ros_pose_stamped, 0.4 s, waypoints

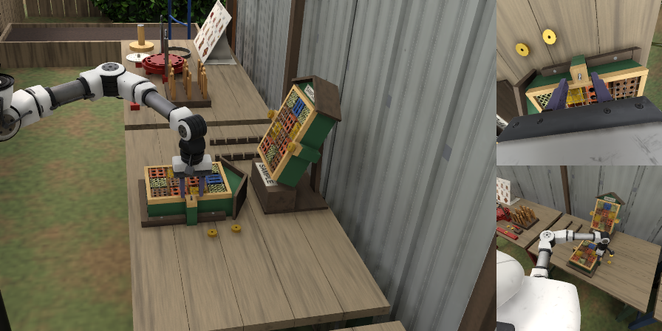R 688 -295 872, 2 4 -100, -92 38 0, 44. Base. Camera 37 -1408 1730, 53 68 -51, 81 -58 6
pose: {position: {x: 0.6879, y: -0.2949, z: 0.8723}, orientation: {x: -0.557, y: 0.831, z: 0.011, w: 0.019}}
gripper: {position: 0.0438}
base: {forward: 0.0000, left: 0.0000, turn_left: 0.000}

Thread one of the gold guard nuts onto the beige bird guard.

pose: {position: {x: 0.6993, y: -0.3647, z: 0.8623}, orientation: {x: -0.729, y: 0.685, z: 0.007, w: 0.007}}
gripper: {position: 0.0378}
base: {forward: -0.0001, left: -0.0001, turn_left: 0.000}
